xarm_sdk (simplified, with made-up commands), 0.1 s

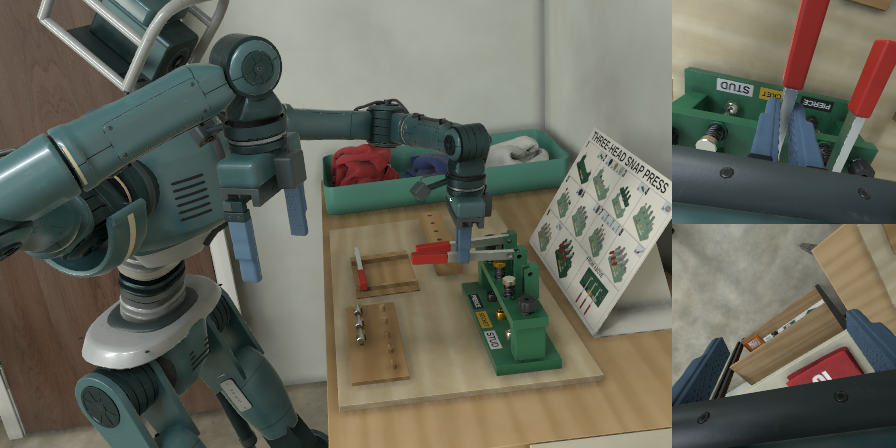R 383 -260 410, 0 0 -100, 0 100 0, 110. L 477 218 173, -8 -3 -100, -41 91 0, 10. Base. Camera 763 -889 735, -40 83 -39, 92 38 -12
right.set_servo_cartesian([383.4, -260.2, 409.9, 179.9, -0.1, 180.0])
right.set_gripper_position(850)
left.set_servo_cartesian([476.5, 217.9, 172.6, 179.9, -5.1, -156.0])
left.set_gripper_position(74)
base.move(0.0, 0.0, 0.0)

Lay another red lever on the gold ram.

left.set_servo_cartesian([479.6, 218.8, 171.6, 179.9, -5.1, -155.9])
left.set_gripper_position(0)
